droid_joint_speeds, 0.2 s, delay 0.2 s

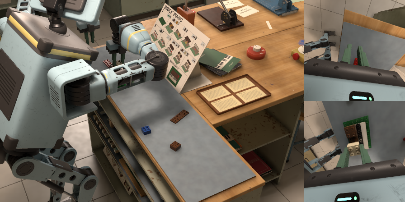R joints 116 10 -81 100 91 -95 10, 420 41 919, -6 7 -100, 99 -15 -7, 30. L joints 123 70 -91 121 91 -91 -46, 429 333 895, 0 0 -100, 99 -13 0, 18. Torso joints 363. Base. Camera -414 -1357 1993, 46 62 -63, 80 -60 0

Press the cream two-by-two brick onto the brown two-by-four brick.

[-0.01, -0.01, -0.01, -0.02, -0.01, 0.01, -0.01, 1.00, 0.00, 0.00, 0.00, 0.00, 0.00, 0.00, 0.00, 0.84, 0.000, 0.000, 0.000, 0.00]
